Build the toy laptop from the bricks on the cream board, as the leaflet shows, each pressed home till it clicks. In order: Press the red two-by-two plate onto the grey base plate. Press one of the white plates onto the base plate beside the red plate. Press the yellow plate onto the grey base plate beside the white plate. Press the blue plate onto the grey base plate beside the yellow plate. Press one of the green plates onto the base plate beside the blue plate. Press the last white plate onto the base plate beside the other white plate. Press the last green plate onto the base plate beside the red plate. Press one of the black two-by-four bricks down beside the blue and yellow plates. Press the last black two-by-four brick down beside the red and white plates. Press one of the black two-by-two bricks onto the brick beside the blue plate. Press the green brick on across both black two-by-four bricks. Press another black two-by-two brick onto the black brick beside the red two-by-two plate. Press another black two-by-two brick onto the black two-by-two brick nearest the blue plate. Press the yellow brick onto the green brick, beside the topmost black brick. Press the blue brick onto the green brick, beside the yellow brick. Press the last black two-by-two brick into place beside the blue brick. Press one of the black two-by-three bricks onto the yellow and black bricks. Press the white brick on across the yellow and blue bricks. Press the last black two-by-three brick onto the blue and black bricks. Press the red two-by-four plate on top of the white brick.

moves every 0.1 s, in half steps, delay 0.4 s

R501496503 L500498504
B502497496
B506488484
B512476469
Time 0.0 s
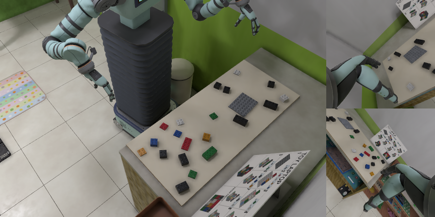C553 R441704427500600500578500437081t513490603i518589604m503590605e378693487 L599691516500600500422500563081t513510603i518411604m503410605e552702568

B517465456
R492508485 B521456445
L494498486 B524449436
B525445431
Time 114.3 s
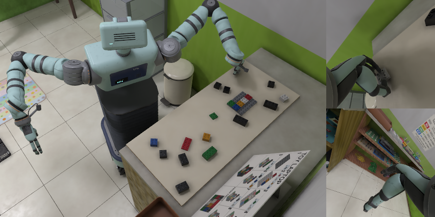C553 R358765402500600500541500409081t513490603i518589604m503590605e328721493 L605760514500600500444500417017t514481591i514442592m506463557e561688556

hold
hold
L497492489
L494486472498504499500
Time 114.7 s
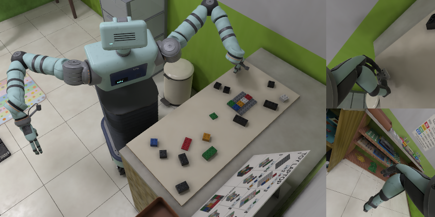C553 R358765402500600500541500409081t513490603i518589604m503590605e328721493 L605758514500600500444500417017t514481591i514442592m506463557e560687557

L491486452496508498500
L487490434495510497500e533512472
L484496419493512496500e541518461
L483498412493512496500e545516449
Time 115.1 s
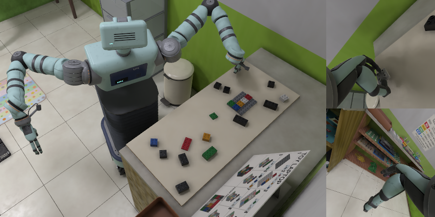C553 R358765402500600500541500409081t513490603i518589604m503590605e328721493 L605757512500600500444500417017t514481591i514442592m506463557e561687556

L482498409495512497500
L482498409493512496500
L484500415493512496500
L485500422492512498500
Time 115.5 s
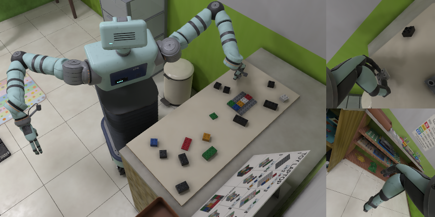C553 R358765402500600500541500409081t513490603i518589604m503590605e328721493 L602756497502600496437499422017t514481591i514442592m506463557e567689550

L486504436492512498500
L489506451493512496500
L494508468495510497500
L495510484496506500500
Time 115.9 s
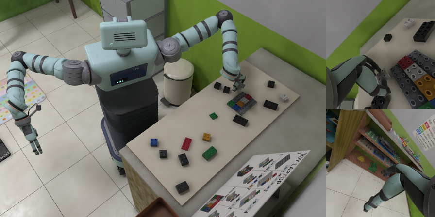C553 R358765402500600500541500409081t513490603i518589604m503590605e328721493 L599756477504600492430497428017t514481591i514442592m506463557e577692537

L497506494
L500500500
hold
hold
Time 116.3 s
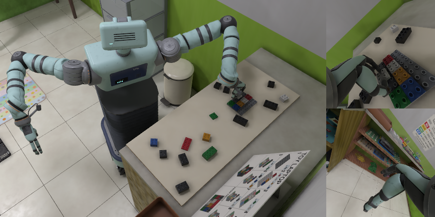C553 R358765402500600500541500409081t513490603i518589604m503590605e328721493 L597758467505599487425496434017t514481591i514442592m506463557e580694529

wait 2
L499500502
L500504500498500499500
L500504500
L499502502
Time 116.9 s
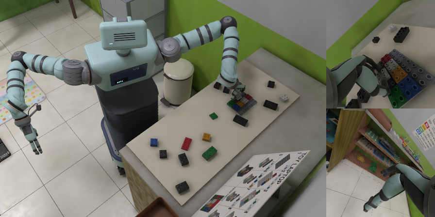C553 R358765402500600500541500409081t513490603i518589604m503590605e328721493 L597759466505599487424495435017t514481591i514442592m506463557e581695528

L500502500
hold
L502500501
L501500503
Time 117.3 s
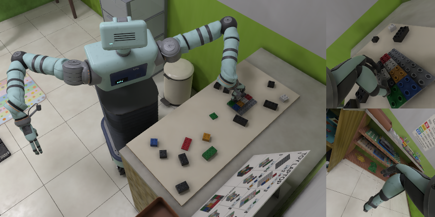C553 R358765402500600500541500409081t513490603i518589604m503590605e328721493 L597760466505599486424495435017t514481591i514442592m506463557e581695528

L501504503
L499506502
hold
L499502502
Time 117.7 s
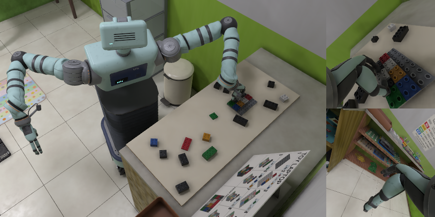C553 R358765402500600500541500409081t513490603i518589604m503590605e328721493 L597760466505599486424495435017t514481591i514442592m506463557e581695528

hold
hold
L499498502t500498499
Lt500499500i500501500
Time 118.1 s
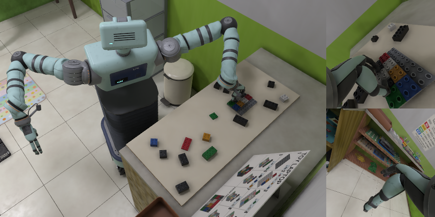C553 R358765402500600500541500409081t513490603i518589604m503590605e328721493 L597761466505599486425495435017t514481591i514442591m506463557e581695527

L499496502t500501500i500499500
L499496502502500501500t500502500
L499492502508500502500t500503500i500498500
L500486500515498506500t500496500i500503500m500501506
L498484499519498508500i500505500
L497484501517498507500
